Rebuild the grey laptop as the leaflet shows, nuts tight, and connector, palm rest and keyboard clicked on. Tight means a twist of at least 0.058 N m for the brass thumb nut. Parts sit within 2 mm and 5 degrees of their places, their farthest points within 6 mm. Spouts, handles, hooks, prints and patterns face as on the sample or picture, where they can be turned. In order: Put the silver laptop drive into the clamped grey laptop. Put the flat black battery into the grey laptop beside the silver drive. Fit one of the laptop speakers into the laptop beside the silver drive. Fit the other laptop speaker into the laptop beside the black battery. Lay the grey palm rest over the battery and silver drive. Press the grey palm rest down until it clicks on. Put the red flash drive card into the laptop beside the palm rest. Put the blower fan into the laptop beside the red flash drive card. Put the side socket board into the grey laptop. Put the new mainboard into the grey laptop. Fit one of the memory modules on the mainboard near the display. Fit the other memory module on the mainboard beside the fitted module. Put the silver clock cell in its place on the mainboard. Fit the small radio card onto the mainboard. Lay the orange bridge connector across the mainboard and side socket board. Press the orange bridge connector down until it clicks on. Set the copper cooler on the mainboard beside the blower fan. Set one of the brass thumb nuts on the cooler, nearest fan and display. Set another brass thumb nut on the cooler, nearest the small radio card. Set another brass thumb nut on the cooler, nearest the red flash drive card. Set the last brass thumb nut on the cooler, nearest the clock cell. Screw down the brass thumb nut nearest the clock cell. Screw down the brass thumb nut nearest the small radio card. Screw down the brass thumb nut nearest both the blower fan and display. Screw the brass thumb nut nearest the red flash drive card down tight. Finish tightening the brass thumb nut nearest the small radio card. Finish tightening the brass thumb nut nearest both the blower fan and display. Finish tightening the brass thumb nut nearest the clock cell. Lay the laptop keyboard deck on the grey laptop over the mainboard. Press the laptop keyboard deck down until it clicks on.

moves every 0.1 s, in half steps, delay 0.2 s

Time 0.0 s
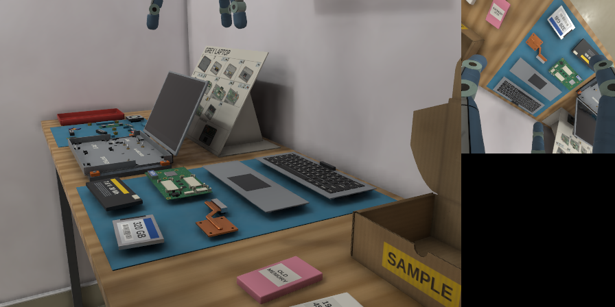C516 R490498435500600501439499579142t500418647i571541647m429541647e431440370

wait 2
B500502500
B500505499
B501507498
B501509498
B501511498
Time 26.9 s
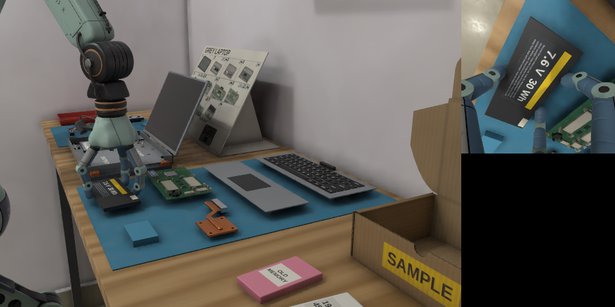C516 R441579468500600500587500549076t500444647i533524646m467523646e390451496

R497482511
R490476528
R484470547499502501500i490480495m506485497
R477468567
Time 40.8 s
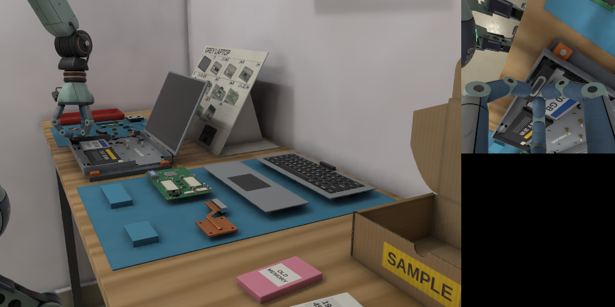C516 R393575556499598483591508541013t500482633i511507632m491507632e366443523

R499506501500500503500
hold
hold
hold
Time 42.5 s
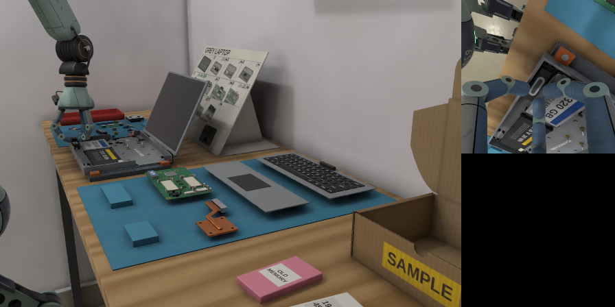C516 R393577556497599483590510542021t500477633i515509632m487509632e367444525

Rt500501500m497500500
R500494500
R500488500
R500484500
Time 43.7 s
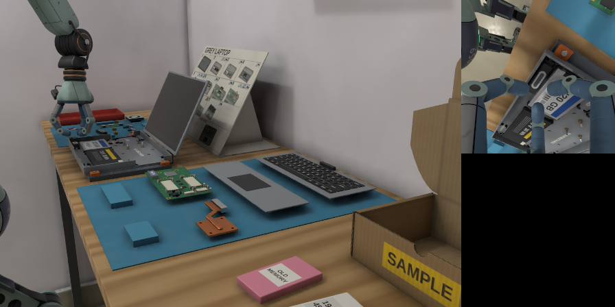C516 R393573556498599484590509542028t500478633i519511632m481511632e364442521

R499488499519500497500
R499490499520500498500
R500496497517500498500
R501498499510500499500
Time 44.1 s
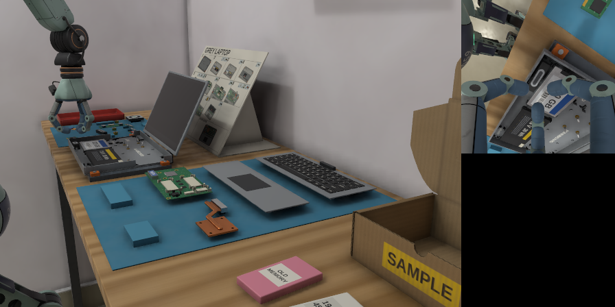C516 R393571556499600495591503542028t500478633i519511632m481511632e360440515

hold
hold
hold
Rt500498503i502501503m498501503
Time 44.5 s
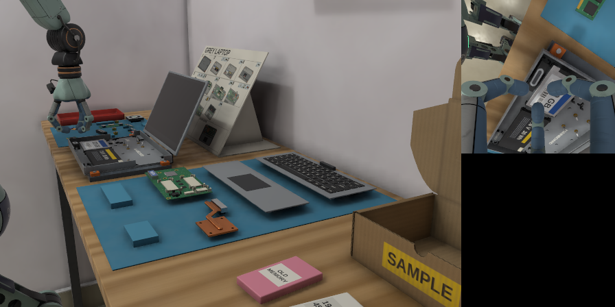C516 R393570556500600500591500542028t500478633i519511632m481511632e359440513

Rt500485511i513508511m487508511
Rt500466515i532518516m469519516
Rt500452511i544526511m456526511
Rt500457503i538522503m462522503
Rt500473498i523513498
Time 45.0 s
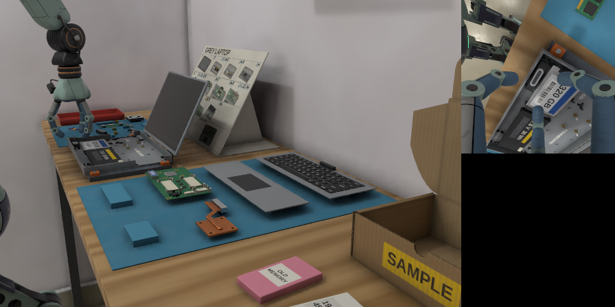C516 R393570556500600500591500542095t500445649i548528649m452528649e359440513

hold
Rt500497499
hold
Rt500513500i490494500m509494500
R499500499m510494500
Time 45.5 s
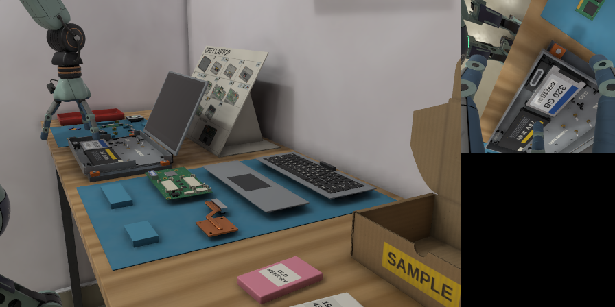C516 R393570556500600500591500542142t500418647i571541647m430541647e359440513

Rt500511499i491495499m509495499
R499502499t500506499i492496499m508495499
Rt500505500i491495500m509495500
R499502499500500503500t500505500i490494500m510494500
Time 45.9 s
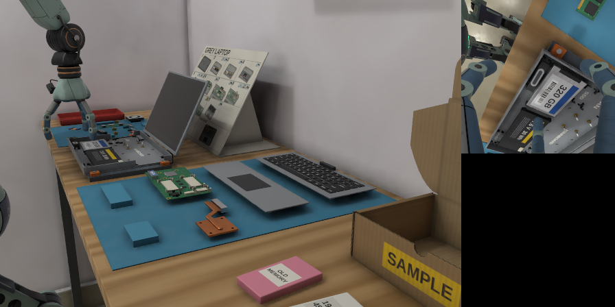C516 R393570556500600500591500542119t500433646i559534647m442533647e358440513

Rt500506500i490494500m510494500
R499502499t500507500i490494500m510495500
Rt500508500i490494500m510494500
R499502499499498501500t500508500i490494500m510494500
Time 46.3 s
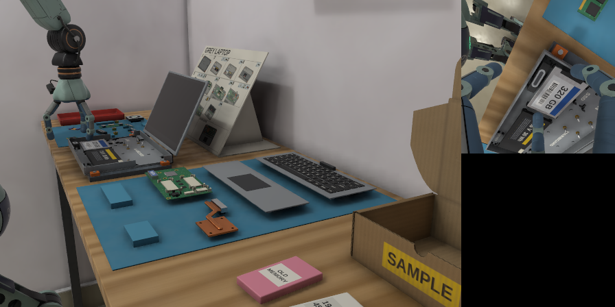C516 R392571555498600500591502542095t500440647i547527647m454527647e359440514

R499502499t500508500i490494500m510494500
R499502499t500508500i489494500m510494500
R499500499500500503500t500509500i489494500m511494500
R499500499t500512500i489494500m511494500
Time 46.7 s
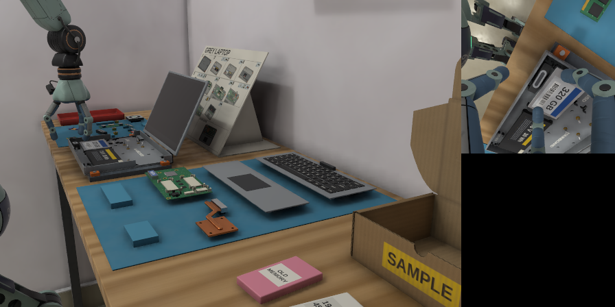C516 R392571555498600499590502543070t500450647i535520647m466520647e359440514

R499502499t500512500i489494500m511494500
R497502497t500512500i495497500m505497500
R497502497499500501500t500512500i495497500m505497500
Rt500512500
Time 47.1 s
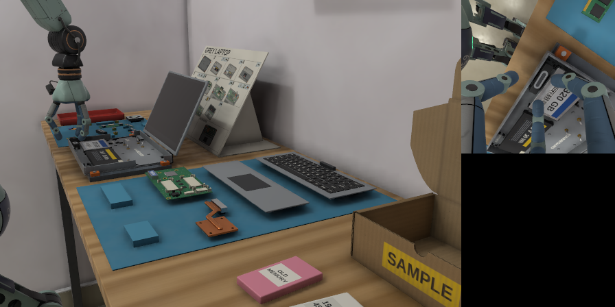C516 R391571555497600499590503543042t500465647i523513647m477513647e359440514

Rt500502499i494496498m506496498
R500502497499500501500t500504500i499499500m501499500
Rt500504499i496497498m504498498
R499502499t500510497i491495496m509495496
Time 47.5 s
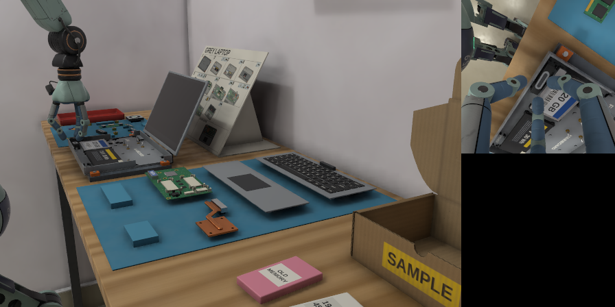C516 R391572554496600498590505543030t500473646i518510646m482510646e360440515

R499500499501500501500t500501500i502501500m498501500
R499500499500500503500
R499502499
R499502499
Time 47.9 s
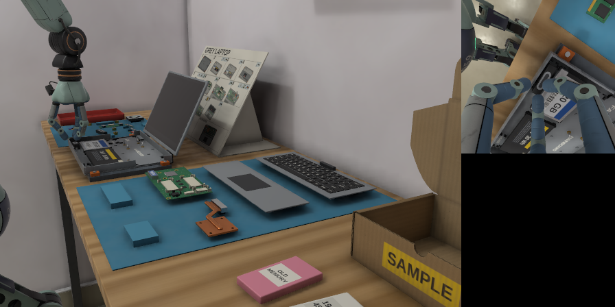C516 R391572554494600498590506543025t500478646i517510645m483510645e360440515

R499502499i501501501m499501501
R499502499499500501500
hold
R499500499500500503500
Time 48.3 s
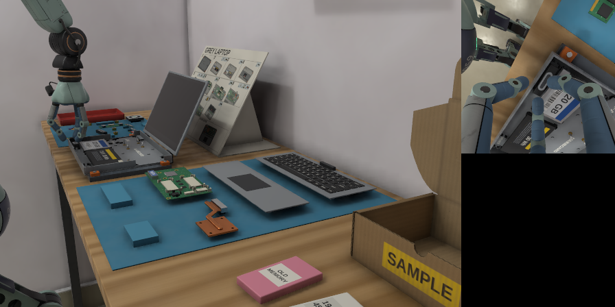C516 R391573553494600497590507543030t500477646i520512647m480512647e360440515

hold
R499502499
R499502499
R499502499499498501500
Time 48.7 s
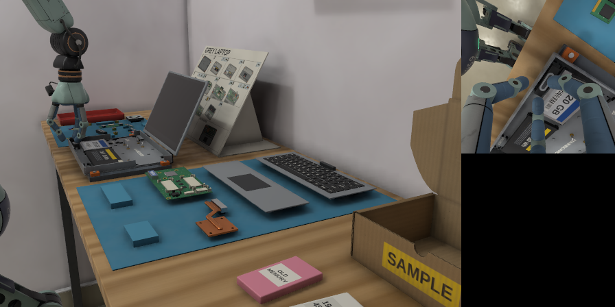C516 R390573553493600497590508543031t500477646i520512647m480512647e361440515

R499502499
R499502499
R499502499500500503500
R499502499
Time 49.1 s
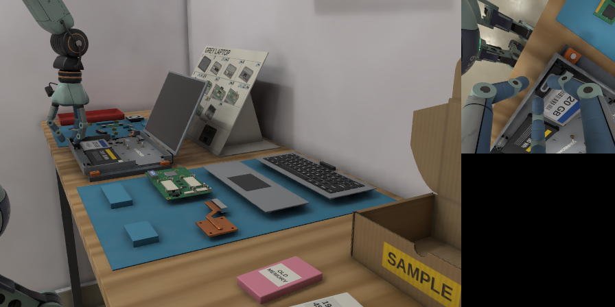C516 R390573553492600496589509544031t500477646i520512647m480512647e361440516

hold
R499500499
hold
hold
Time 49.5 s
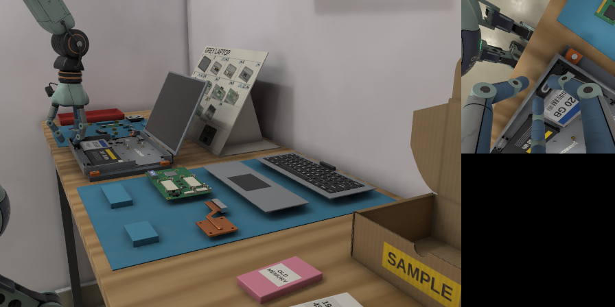C516 R390573553491600496589510544030t500477646i520512647m480512647e361440516

hold
R500504500
R500506500
R500500500
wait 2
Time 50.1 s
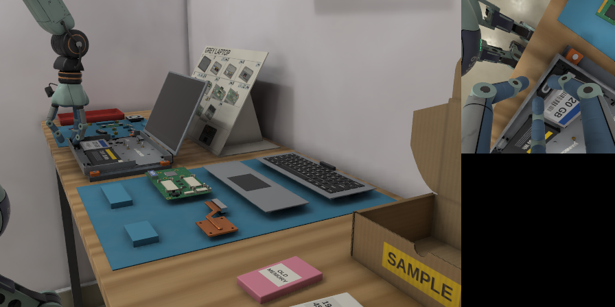C516 R390574552491600496589510544029t500477646i520512647m482511646e361440516

hold
R500500500
hold
Rm498500500
R499500499
hold
R500502500
R499502501499502501500m500501500
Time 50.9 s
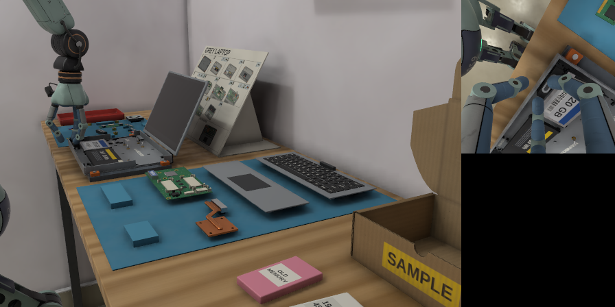C516 R390573552491600496589510544030t500477646i520512647m480511646e361440516

Rm501500500
R497502503500502500500
R497502503
R497502503500502500500
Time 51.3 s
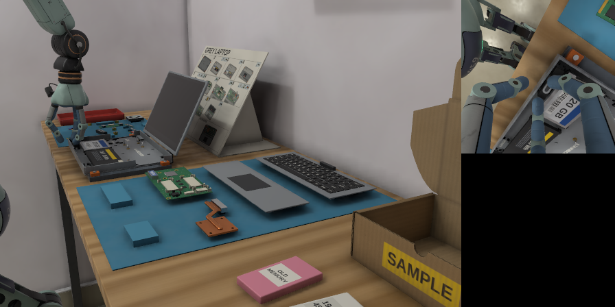C516 R389574553490599496590511543031t500477646i520512647m480512646e362441516

R498502504
R498502504500502500500
hold
R499500501
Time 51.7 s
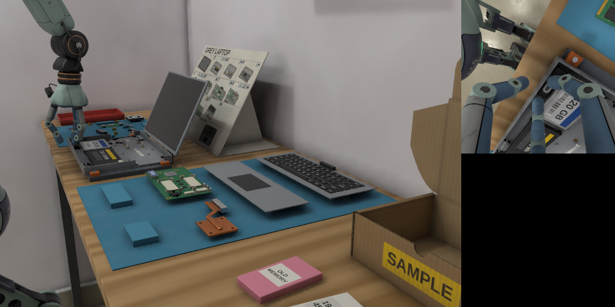C516 R389574553490599496590511542030t500477646i520512647m480511646e362441517

R500502500
R500502497
R501502499
R501502501
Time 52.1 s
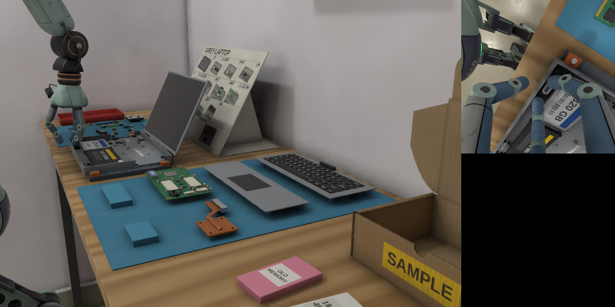C516 R389574553490599496591511541030t500477646i520512647m480511646e362441517

R500502503
R497500503
R497502500
R497502497
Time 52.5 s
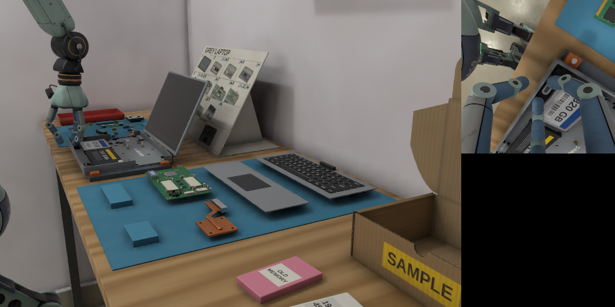C516 R388575554490599496591510541030t500477646i520512647m480511646e362441517

R500502497
hold
hold
hold
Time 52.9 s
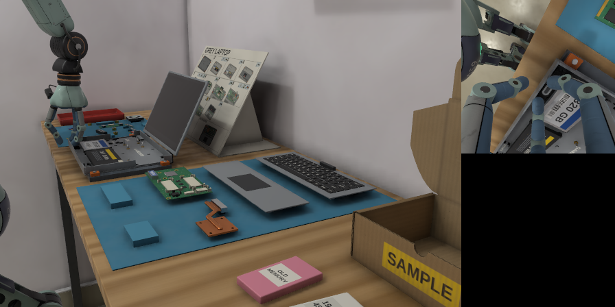C516 R388575553490599496591510541030t500477646i520511646m480511646e362441517

R500498500
R501494501
R506488503
R508486503
R510488505
R510494505
